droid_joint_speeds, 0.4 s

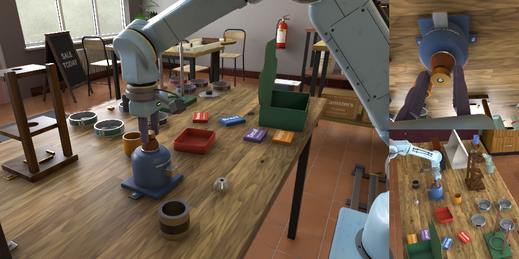R joints -11 30 4 89 -21 71 -14, 584 126 134, 0 1 -100, -17 99 1, 36. Torso joints 409. Camera 181 581 401, 48 -79 -39, -86 -52 -1

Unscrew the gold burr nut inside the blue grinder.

[-0.30, 0.08, -0.51, -0.13, 0.28, 0.08, 1.81, 0.50, 0.000]
